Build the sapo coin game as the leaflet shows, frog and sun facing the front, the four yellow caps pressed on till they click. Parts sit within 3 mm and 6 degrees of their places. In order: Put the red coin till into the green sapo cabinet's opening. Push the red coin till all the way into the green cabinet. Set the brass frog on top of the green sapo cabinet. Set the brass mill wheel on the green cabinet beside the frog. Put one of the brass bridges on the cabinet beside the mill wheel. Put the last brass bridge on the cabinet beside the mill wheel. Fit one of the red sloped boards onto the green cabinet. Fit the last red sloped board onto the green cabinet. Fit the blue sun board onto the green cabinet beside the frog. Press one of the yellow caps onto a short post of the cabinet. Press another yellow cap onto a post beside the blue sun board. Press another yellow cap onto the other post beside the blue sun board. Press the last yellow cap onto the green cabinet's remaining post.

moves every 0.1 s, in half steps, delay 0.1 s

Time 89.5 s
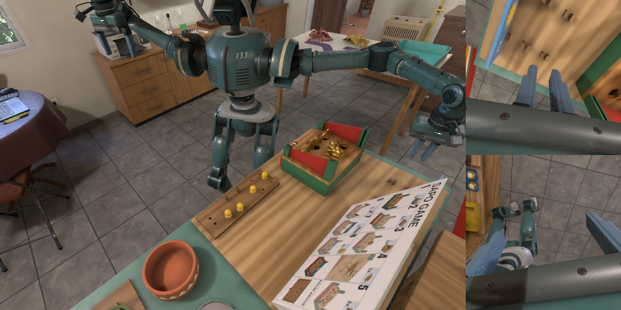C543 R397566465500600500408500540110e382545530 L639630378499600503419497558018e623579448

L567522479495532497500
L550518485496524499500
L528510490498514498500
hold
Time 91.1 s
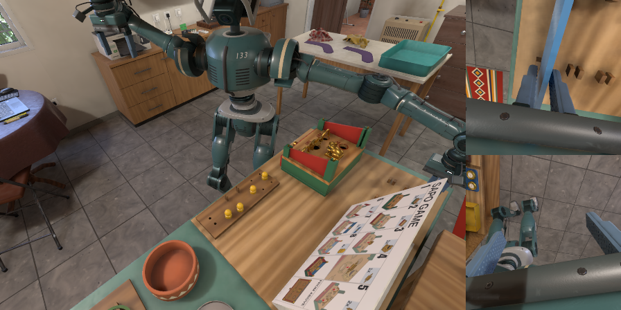C543 R397566465500600501408500540110e382545530 L653661368500600500433500575018e615597433

hold
hold
L500500500500500500482
hold
hold
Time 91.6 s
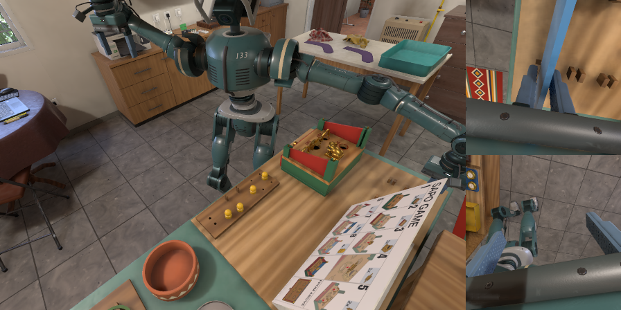C543 R397566465500600501408500540110e382545530 L653661368500600500433500575014e615597433

hold
hold
hold
L500496500
L500476500
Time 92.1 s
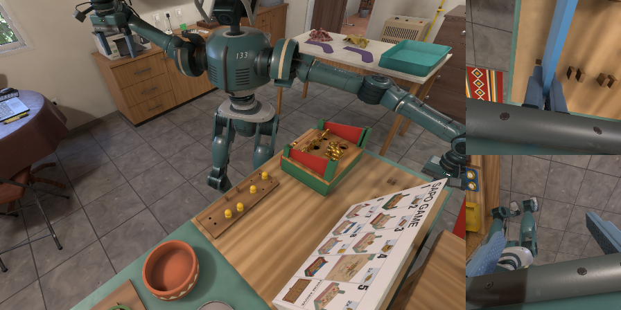C543 R397566465500600501408500540110e382545530 L653661368500600500433500575005e616597433

L500452500
L497432503
L488420509
L470420523
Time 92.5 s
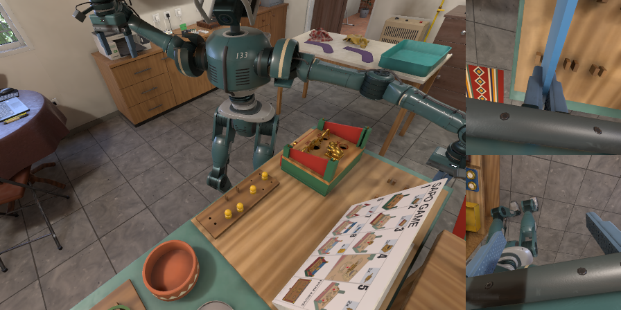C543 R397566465500600501408500540110e382545530 L651646369501600500433501575005e618591436

L450426542e535422578
L436432555
L431438558
L427442559
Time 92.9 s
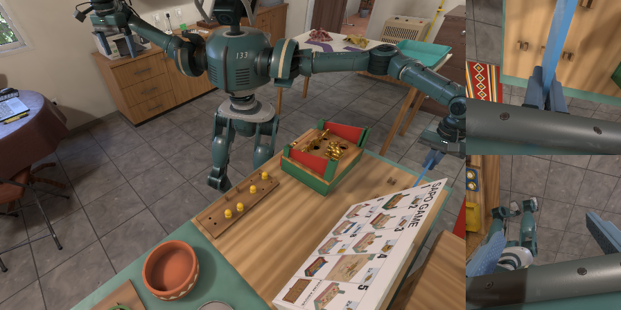C543 R397566465500600501408500540110e382545530 L640633379501600500433501575005e624575453

L427442559
L429442558501500504500
L429442558
L429454558
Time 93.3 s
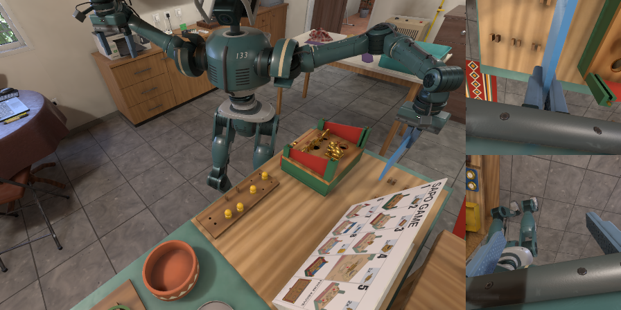C543 R397566465500600501408500540110e382545530 L625621392501600500434500575005e625565467

L427466559
L427480559
L430492556
L439500548
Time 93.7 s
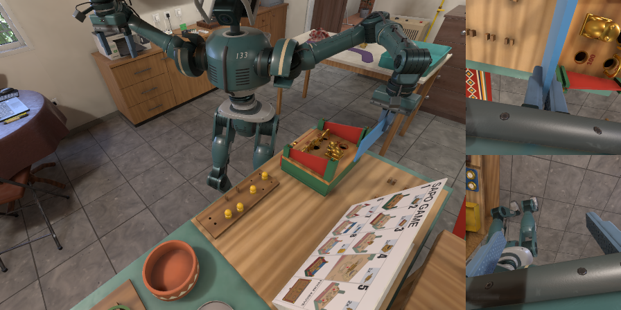C543 R397566465500600501408500540110e382545530 L610616405501600500434500575005e623560478

L451502537
L472502520
hold
hold
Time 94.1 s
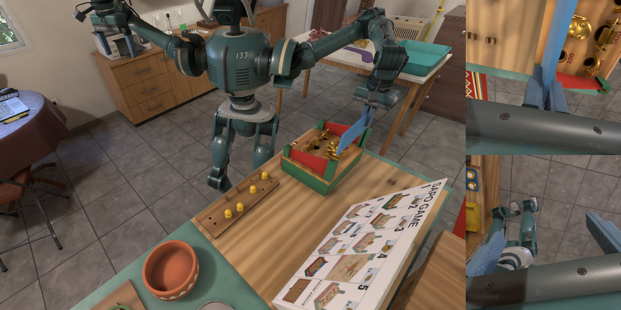C543 R397566465500600501408500540110e382545530 L603616410500600501433500575005e623559482

hold
L498512498
L496524499
L496526499
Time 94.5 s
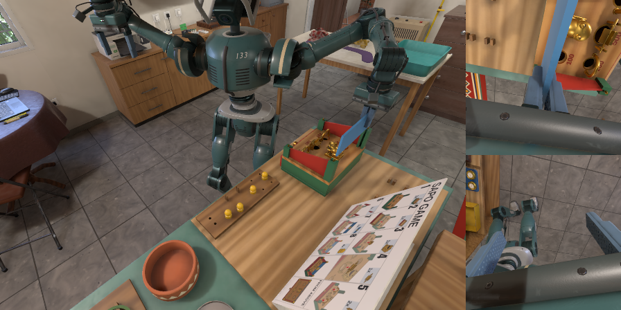C543 R397566465500600500408500540110e382545530 L603619410500600501434500575005e623559482

L498524498
L500530500
L500538500
L500542500
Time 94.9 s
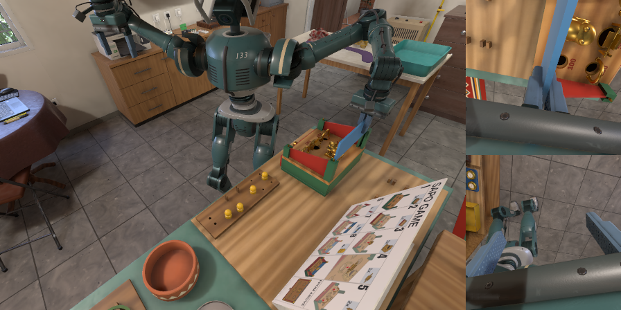C543 R397566465500600500408500540110e382545530 L603625410500600501433500575005e623560481

L500544500
L500546500
L500548500
L500548500
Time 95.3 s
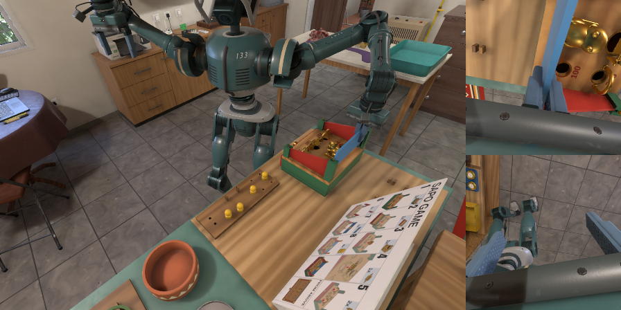C543 R397566465500600500408500540110e382545530 L603636410500600501434500575005e624561479

L500546500
L500530500
hold
hold
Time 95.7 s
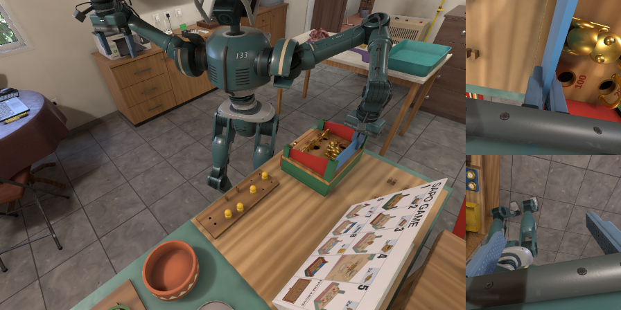C543 R397566465500600500408500540110e382545530 L602642409500600500433500575005e624562477

hold
L500502500500500500533
hold
hold
hold
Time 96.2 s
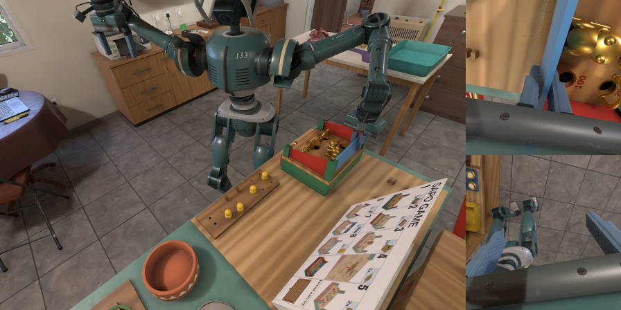C543 R397566465500600501408500540110e382545530 L602642409500600500433500575021e624562477

hold
hold
L500496500
L500480500
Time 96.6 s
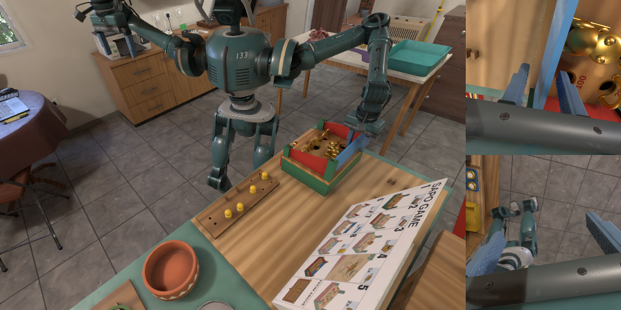C543 R397566465500600501408500540110e382545530 L602642409500600501433500575038e624562477

L500460500
L500440500
L500428500
L500436500
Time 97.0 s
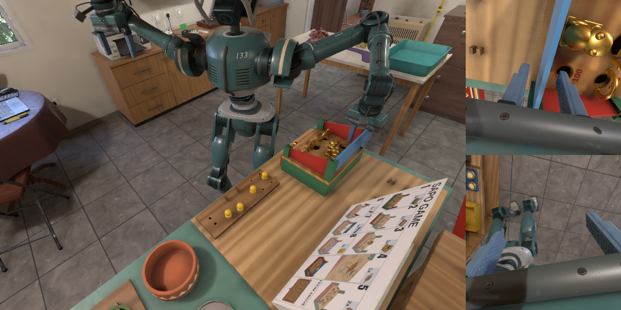C543 R397566465500600501408500540110e382545530 L603630410500600500433500575038e623560480

L500454500
L500476498
L500492500
hold
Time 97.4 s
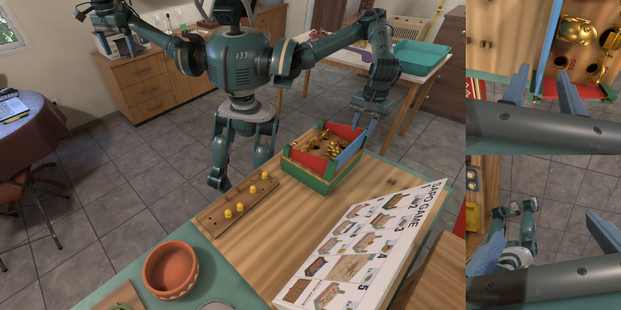C543 R397566465500600501408500540110e382545530 L603624409500600500433500575038e623559481

hold
hold
B499496502
B498489505
B497482508
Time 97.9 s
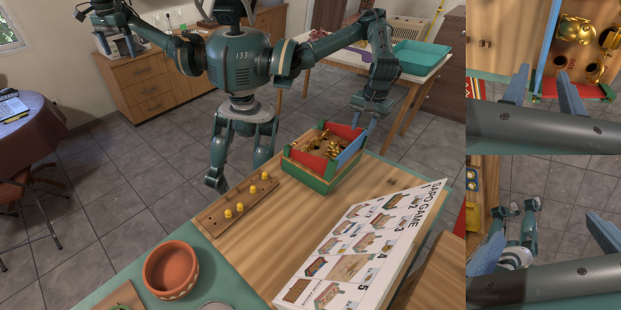C543 R396566466500600501408500539110e380545530 L601624412500600501433500574038e621559483

B496475511
B495470514
B494467515
B494467515
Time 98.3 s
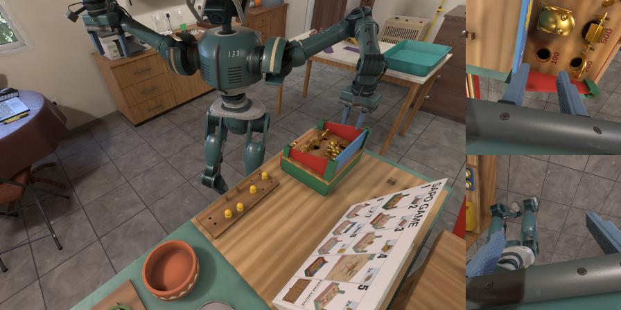C543 R387566468500600501407500536110e369545532 L595624422500600501430500572038e612559494

B495468515
B496471514
B496476511
B497482508
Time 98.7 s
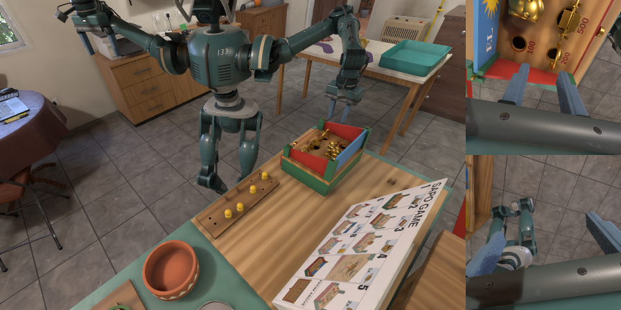C543 R377566471500600501405500532110e357545533 L587624433500600500427500569038e602559506

B498490505
hold
L502502498
hold
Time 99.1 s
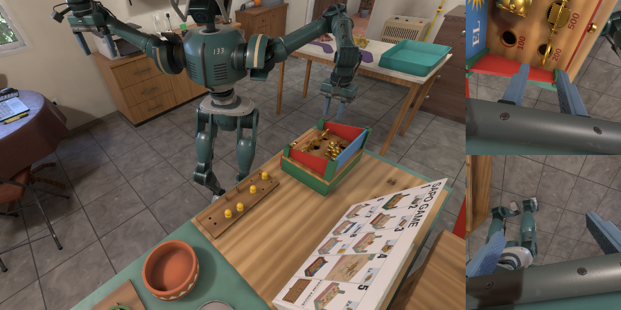C543 R376566471500600501405500531110e355545533 L586624435500600500427500568038e600559508

hold
hold
L475502487
L449506474500502500500
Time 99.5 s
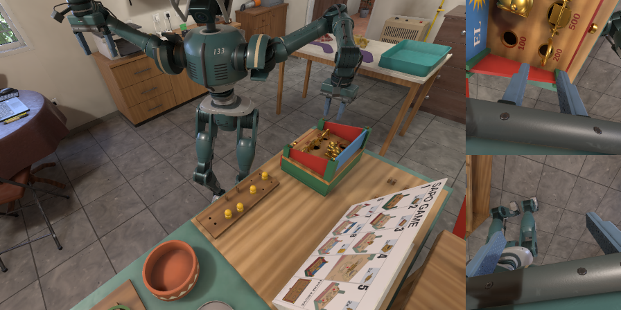C543 R377566471500600500405500531110e355545533 L584624434500600500427500568038e600559506

L426508461500504500500
L412508453500504500500
L406510451500504500500
L406510451
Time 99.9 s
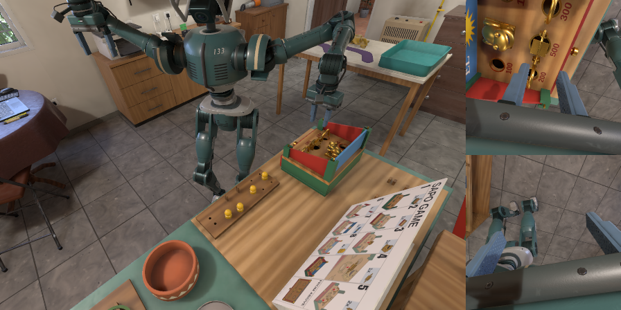C543 R376566471500600501405500531110e355545534 L564626423501600501429500570038e603565490

L406510453498504500500
L406512453
L408520452500504502500
L410532452500504502500e450640384
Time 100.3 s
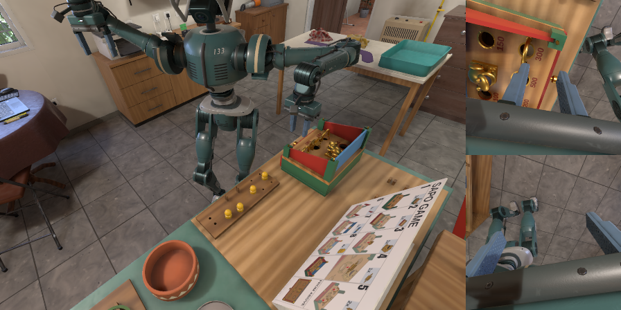C543 R376566471500600500405500531110e355545534 L547628415500600500430500572038e600588465

L415546457e441606406
L420558462500504500500e444568428
L427568465e449552445
L435570465498502500500
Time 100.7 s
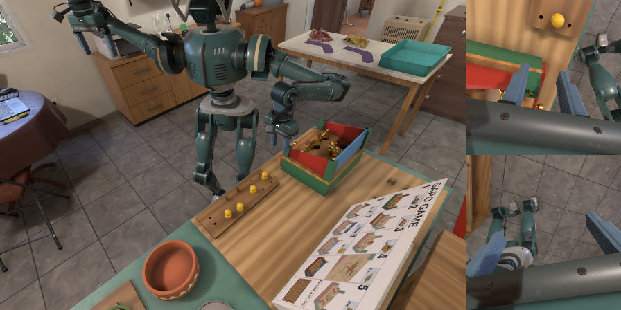C543 R376566471500600500405500531110e355545534 L528642405500600501432500573038e588606448

L447562473498502500500
L459546480
L478524491500502500500
hold
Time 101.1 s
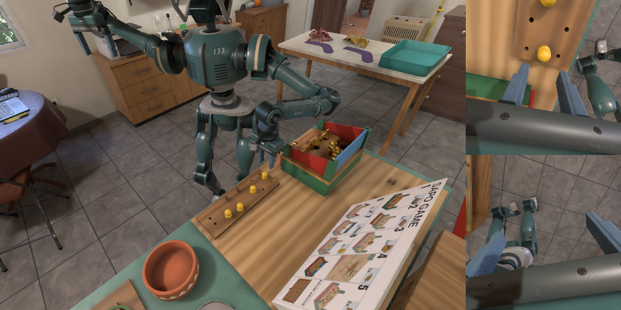C543 R376566471500600501405500531110e355545534 L521650401500600500433500574038e581613443

hold
hold
hold
hold
L499524496
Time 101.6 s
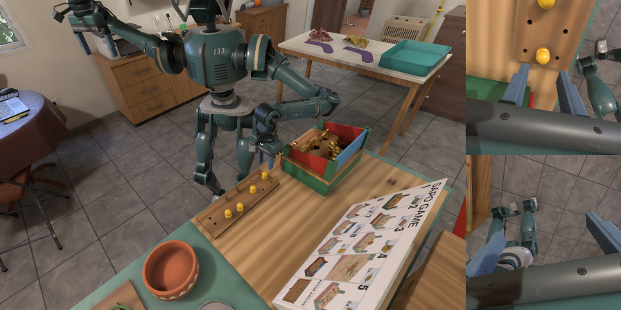C543 R376566471500600501405500531110e355545533 L521650401500600500433500574038e581613443

L499546494
L497558495
L497556497
L500552500498502500500
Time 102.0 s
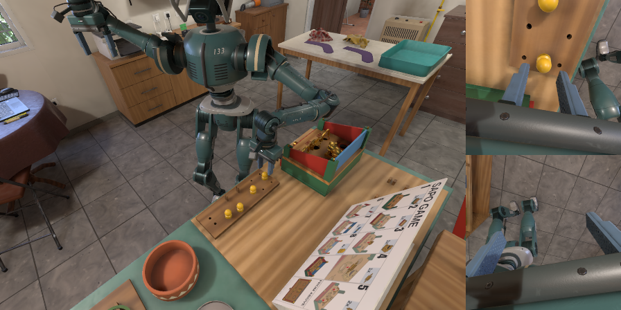C543 R377566471500600501405500531110e355545533 L520659400500600500433500574038e580616444

L500544500
L500526500
hold
hold
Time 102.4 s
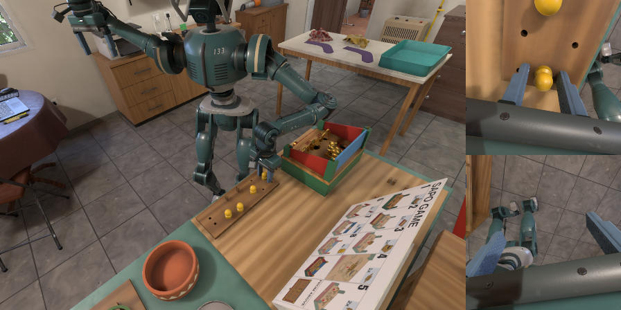C543 R376566471500600501405500531110e355545533 L520667400500600500433500575038e581618445

L500500500500500500462
hold
hold
hold
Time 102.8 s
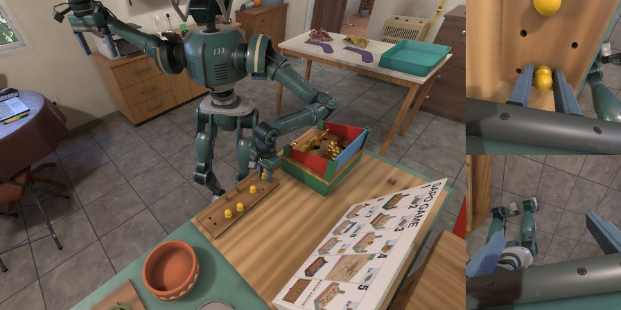C543 R376566471500600501405500531110e355545534 L520667401500600500434500575022e581618445

hold
hold
L502496500
L502480500
L500458500500498500500
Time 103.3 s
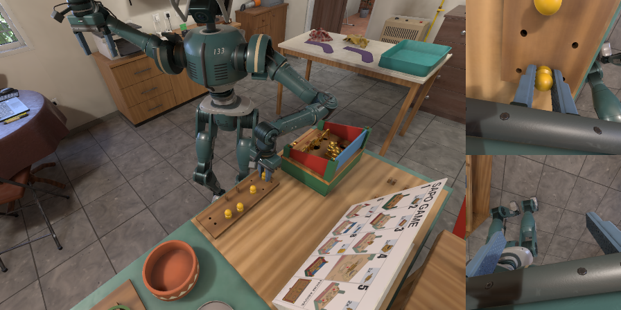C543 R376566471500600501405500531110e355545533 L520666400500600500433500575021e581617445

L505434503500488500500
L512420508500480500500
L517422511500470500500
L521436512502464500500e519464502
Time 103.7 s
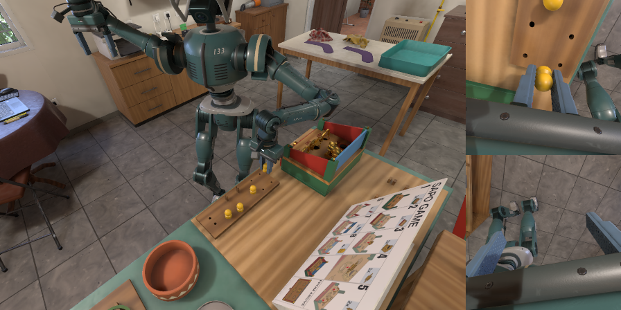C543 R376566471500600501405500531110e355545533 L522651401500600499426501567021e583613444

L523448513502462500500e524458507
L526450515500462500500
L526454517500462500500
L529456520500460500500
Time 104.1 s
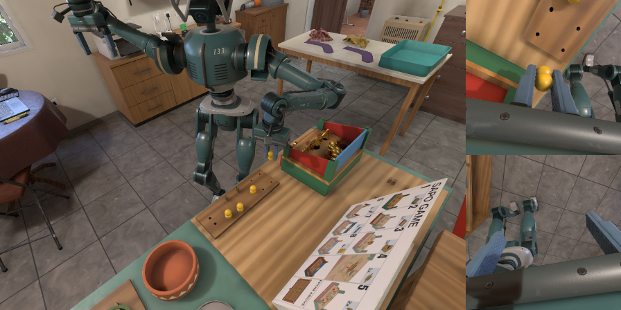C543 R376566471500600501405500531110e355545533 L528639405500600499409500540021e587605447

L534460523500462500500
L538464527500462500500
L546470533500462502500
L552474542500462502500
